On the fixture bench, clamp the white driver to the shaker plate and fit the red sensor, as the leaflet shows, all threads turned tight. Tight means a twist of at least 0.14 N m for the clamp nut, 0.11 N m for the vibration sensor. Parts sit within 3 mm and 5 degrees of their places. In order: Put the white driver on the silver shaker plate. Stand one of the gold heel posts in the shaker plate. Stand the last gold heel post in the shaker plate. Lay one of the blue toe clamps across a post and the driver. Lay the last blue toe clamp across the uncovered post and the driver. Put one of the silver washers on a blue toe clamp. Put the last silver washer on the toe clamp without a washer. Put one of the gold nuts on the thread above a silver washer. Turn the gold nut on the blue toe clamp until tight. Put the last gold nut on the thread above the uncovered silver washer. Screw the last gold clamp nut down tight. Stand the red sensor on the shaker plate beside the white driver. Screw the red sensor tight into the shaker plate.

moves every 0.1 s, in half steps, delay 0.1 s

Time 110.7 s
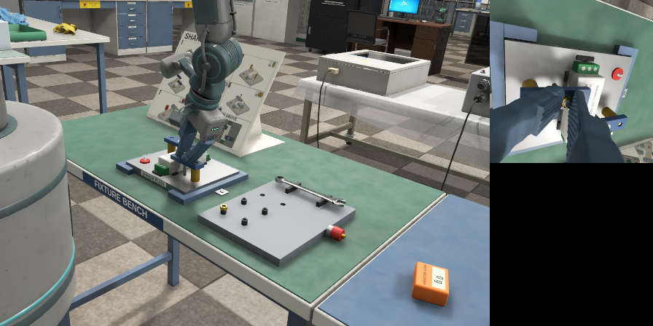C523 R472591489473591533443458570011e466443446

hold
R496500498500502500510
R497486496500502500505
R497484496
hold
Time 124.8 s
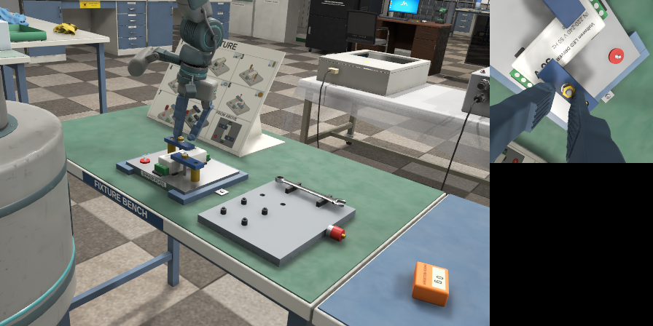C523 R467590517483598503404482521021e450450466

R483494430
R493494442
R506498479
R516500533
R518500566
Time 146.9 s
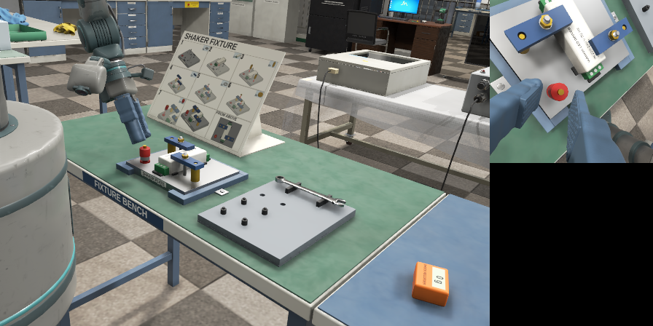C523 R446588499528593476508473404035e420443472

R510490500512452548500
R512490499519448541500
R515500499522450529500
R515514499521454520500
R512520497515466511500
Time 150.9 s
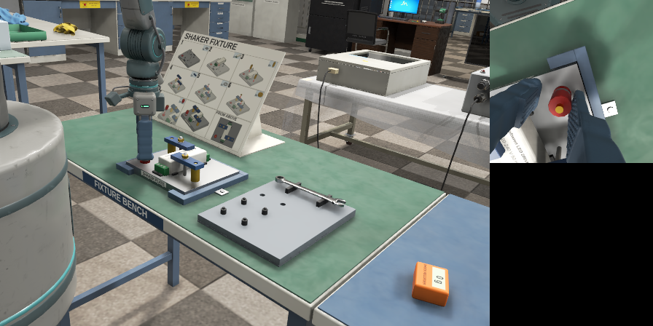C523 R447598505500600500476500597036e435446470

R481498495
R466498494
R471498491
R497496489
R539498500
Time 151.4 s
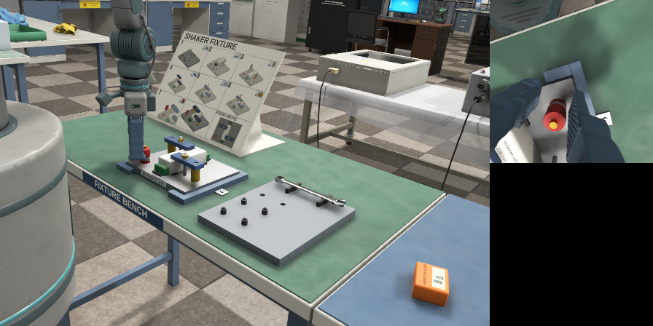C523 R443598504500600500475500597036e432446470

R567498511
R556498514
R516498510
R466498498
R436498484
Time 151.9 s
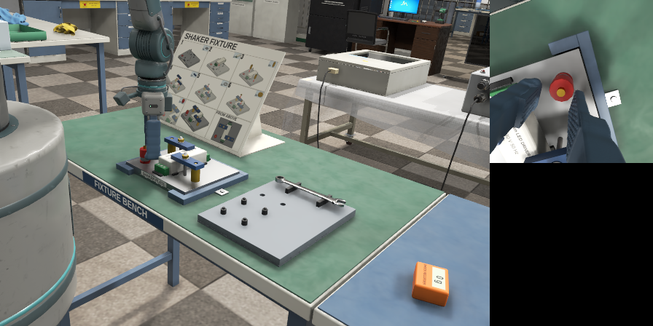C523 R449598507500600500476500597036e436447470

R446496478
R485496484
R540498498
R569498511
R556498514
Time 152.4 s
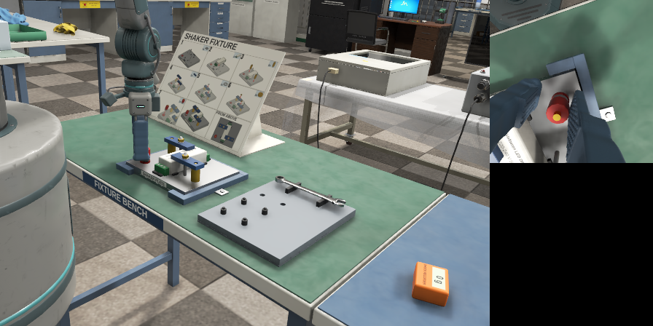C523 R449598506500600500475500597036e436447470

R516498510
R466498498
R434498482
R446496478
R485496484
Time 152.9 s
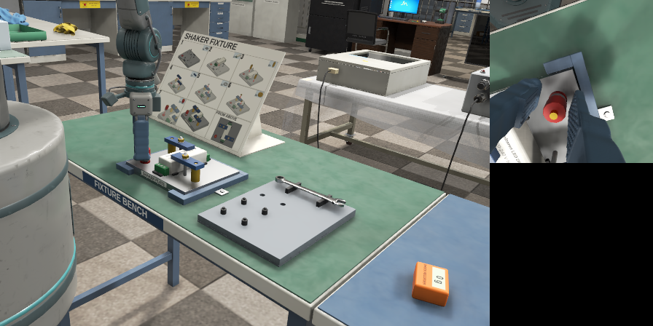C523 R442598505500600500475500597036e432446471

R540498498
R569500511
R556498514
R516498510
R466496498
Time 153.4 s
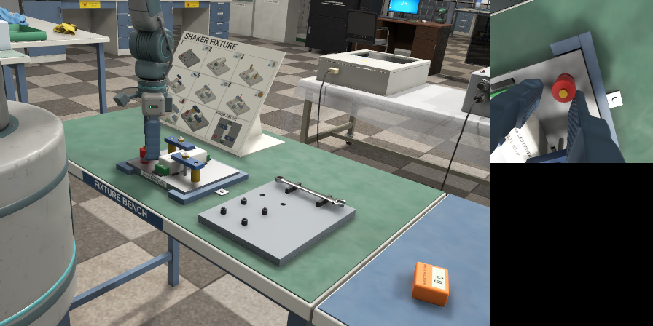C523 R451599507500600500476500597036e437448470

R436498484
R446496478
R486496482
R540498498
R569500511
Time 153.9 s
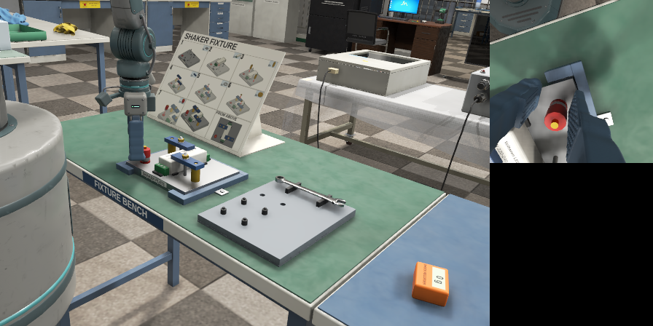C523 R447598505500600500475500597036e433446470

R556500514
R516498508
R466496498
R436496484
R446498478
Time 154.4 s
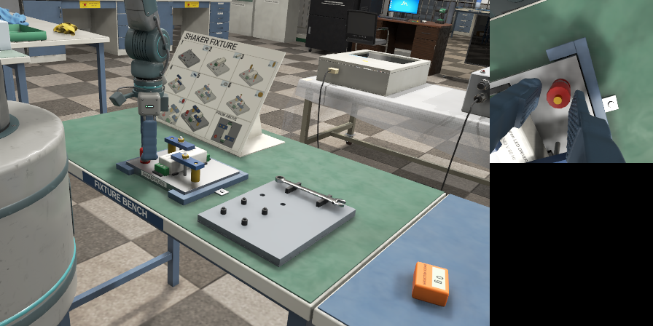C523 R443599505500600500475500597036e433447471

R486498482
R540498498
R569498511
R556498514
R520498509
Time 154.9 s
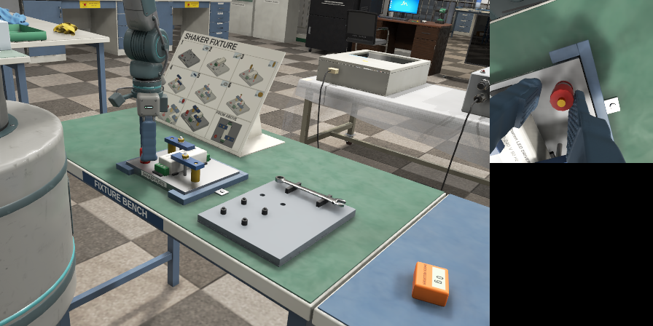C523 R452599507499600500476500597036e437448470

R485496501
R469498490
R472498489
hold
hold
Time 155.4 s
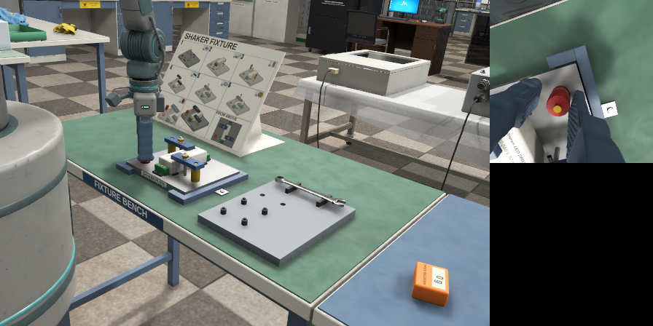C523 R447599506500600500475500597036e435447470

hold
hold
R483496496
R467496492
R472496487
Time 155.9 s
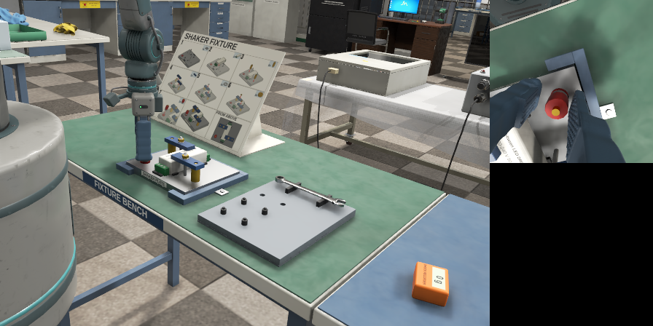C523 R444599505500600500475500597036e433446471

R498498485
R540498498
R567498511
R557498512
R516498508
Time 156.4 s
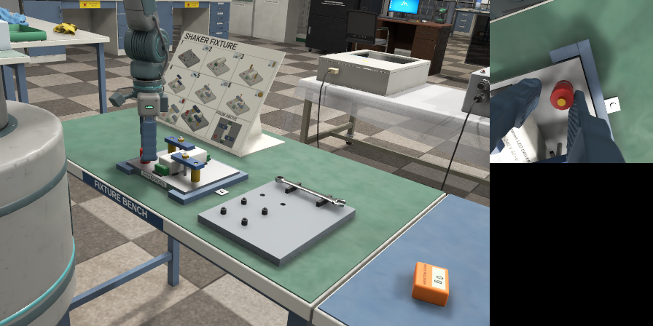C523 R452599506499600500476500597035e437448470

R468498496
R436498484
R446498478
R485496484
R540498498
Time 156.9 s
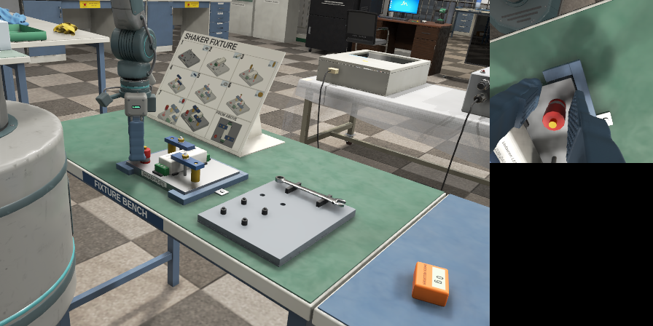C523 R444599504500600500475500597036e432446471

R569498511
R557498512
R516498508
R468496496
R438498483
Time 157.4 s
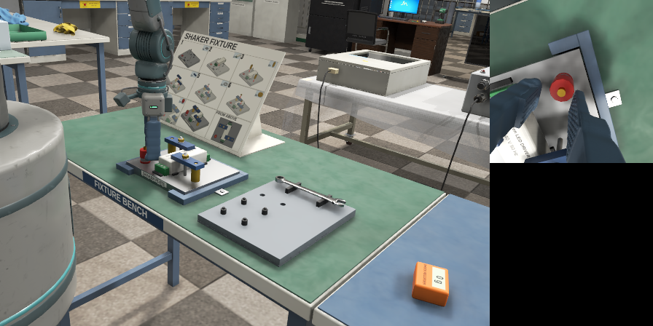C523 R450599507500600500476500597036e436448470

R448498479
R485498484
R537496499
R569498511
R559498513
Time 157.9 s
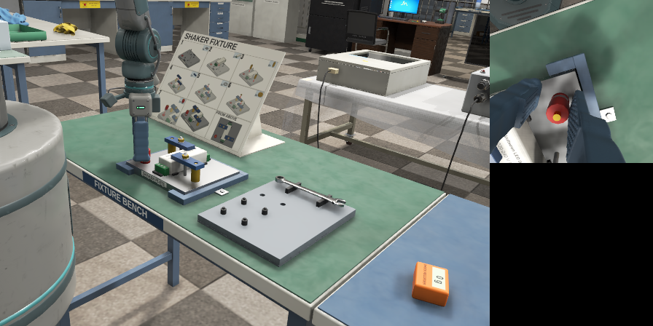C523 R449599506500600500475500597036e436447470

R522498510
R487496501
R469498491
R472498489
hold
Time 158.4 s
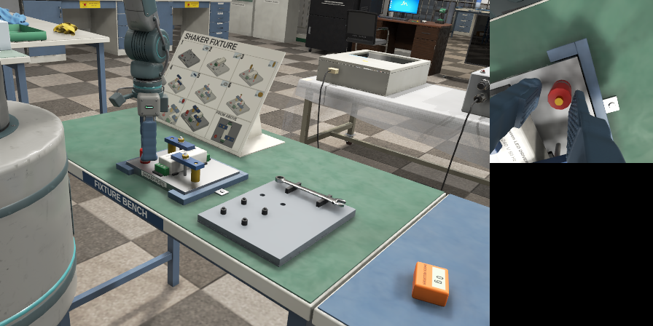C523 R448599506500600500476500597036e435447471

hold
hold
hold
R499496496
R500496494500500500479
hold
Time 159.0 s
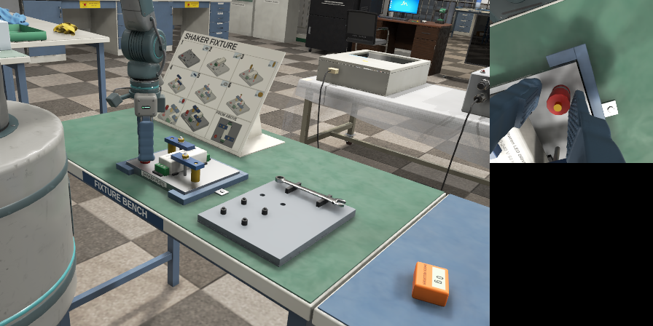C523 R448599506500600500475500597036e435447470

hold
hold
R500498498500506500500
R504498499500540500500
R508498500500576500500
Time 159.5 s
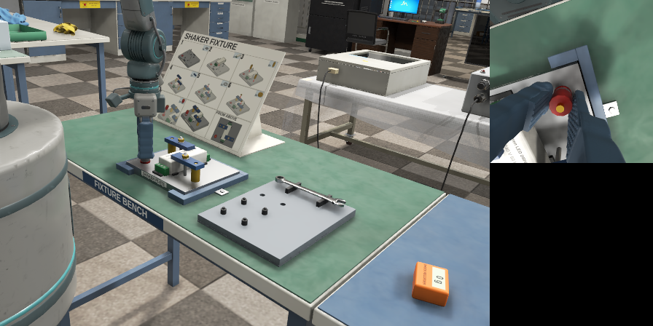C523 R448599505500600500479500598024e435447470

R510498497500596500500
R510498496500598498500
R509498494498598498500
R508498493497598499500
R508498490499600498500
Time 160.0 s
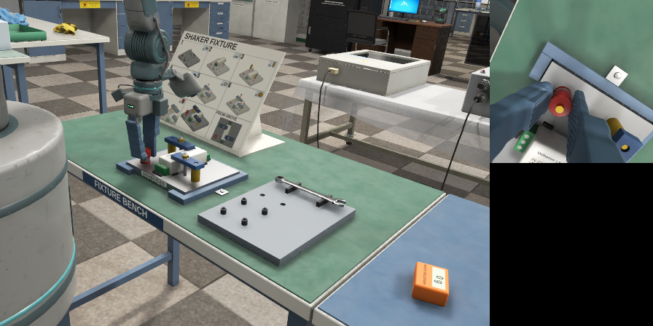C523 R450599505500600500558500581024e437447470

R508498491499596498500
R505498491497576500500
R504498493500554500500
R502496494500544500500
R502496494500542500500
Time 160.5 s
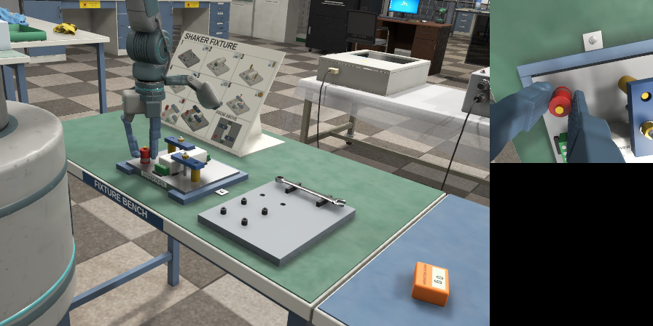C523 R451599503500600500597500524024e438447469

R501496494500542500500
R501496492500540500500
R501496494500526500500
hold
hold
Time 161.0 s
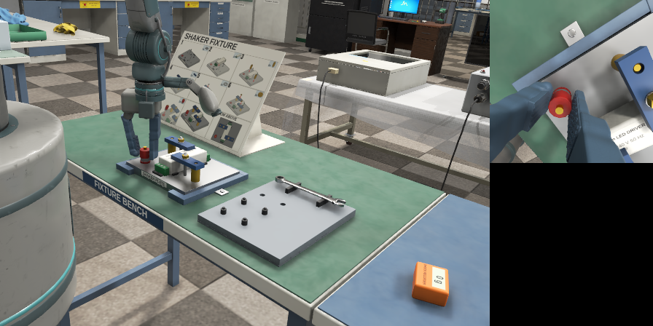C523 R451599502500600500600500498023e438447469

R502496498500500500511
hold
hold
R500498496
hold
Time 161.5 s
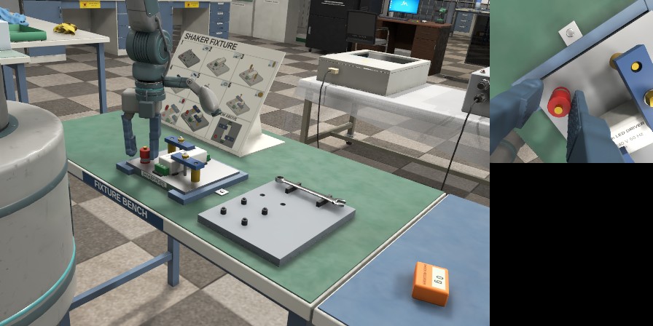C523 R452599502500600500600500498034e438446469

hold
hold
R500498502500460502497
R502498506498420502500
R498496506500400500500
R493496504500406500500
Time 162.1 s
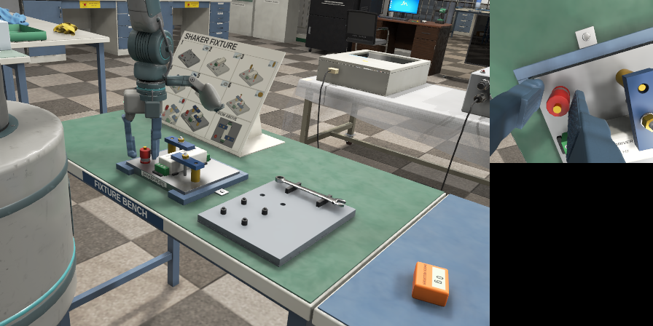C523 R451599504500600499586500550031e438447469

R493496501502438501500
R496498499502476501469
hold
hold
hold
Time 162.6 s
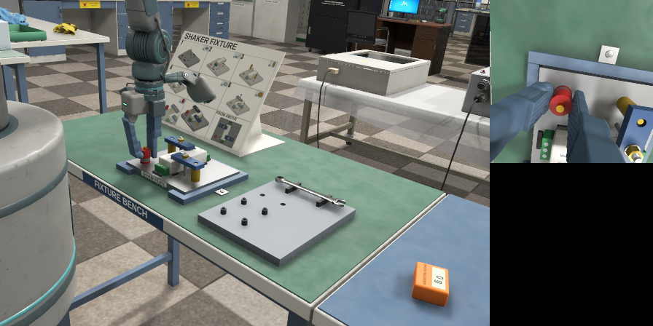C523 R451599504500600500575500566023e437447469

R498498499499504502500
R500498497499516502500
R501498496500532500500
R502498494500542500500
R503498492499542502500
R501498494497528501500
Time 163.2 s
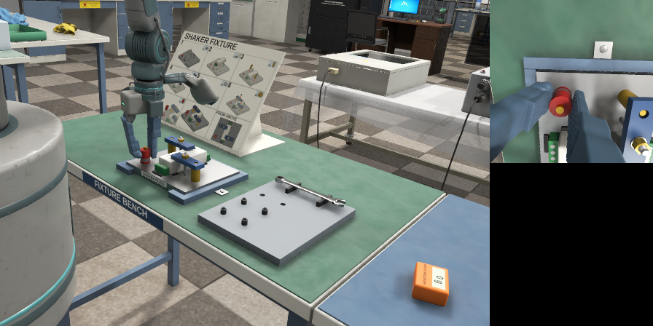C523 R451599504500600501588500548024e437447469

hold
hold
hold
R501498494500518500500
R501498494500534500500
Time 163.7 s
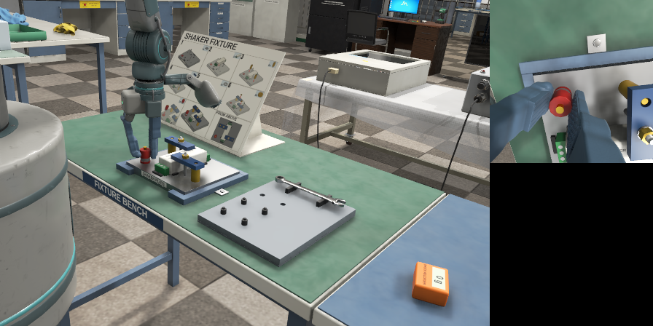C523 R451599503500600500591500541023e437447469

R501498492499542502500
R501498492499540502500
R502498492500526500500
hold
R501498496
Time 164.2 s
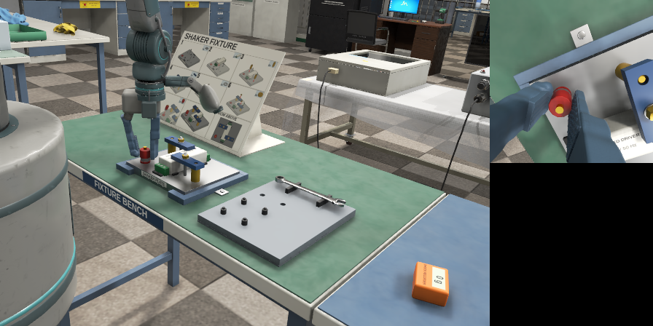C523 R451599503500600500599500514023e438447469

hold
R501498496498502502511
hold
hold
hold
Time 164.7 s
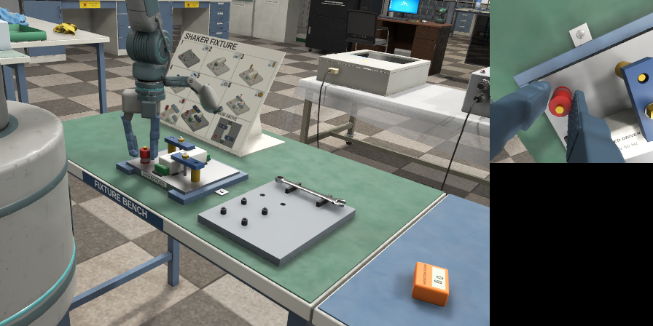C523 R451599502500600500599500513034e438447469

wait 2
R502496498
R502488498
R502456498
R502422498
R500402498
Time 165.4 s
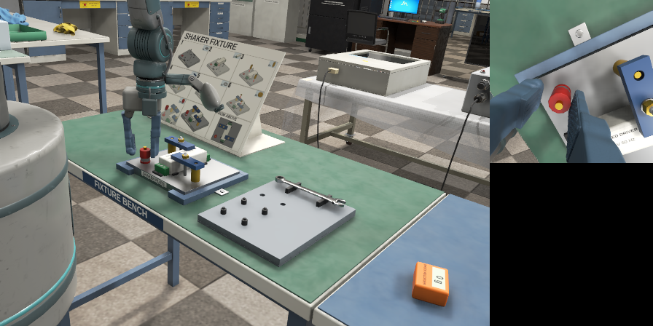C523 R452594503500600499599500513034e436441465

R500408498
R500442498500500500500
R500478500
hold
hold
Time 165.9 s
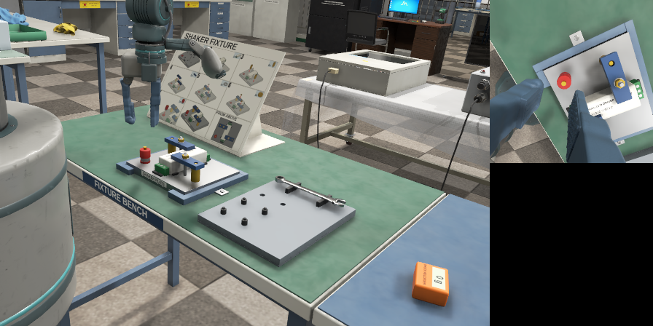C523 R452579503500600500599500513034e434432458

hold
R500496496
hold
hold
hold
